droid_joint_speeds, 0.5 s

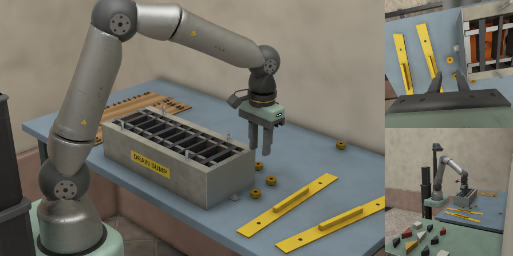R joints 31 16 5 101 -1 63 -22, 465 -218 140, 0 0 -100, 8 100 0, 34. Torso joints 396. Base. Camera -528 -1010 777, 63 65 -42, 72 -70 -2

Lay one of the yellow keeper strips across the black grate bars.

[0.21, 0.41, -0.12, -0.61, 0.03, 0.20, -0.21, 0.69, 0.000, 0.000, 0.000, 0.000]
